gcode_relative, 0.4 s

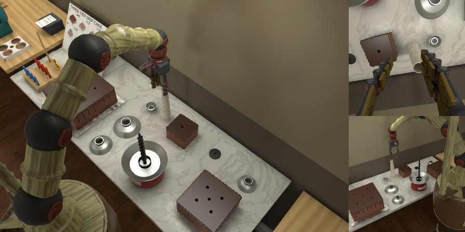R 674 300 303, 0 0 -100, 0 100 0, 56. Base. Camera 145 -493 1356, 36 48 -80, 78 -62 -2

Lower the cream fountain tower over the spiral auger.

G91 G1 X36.6 Y25.5 Z-19.0
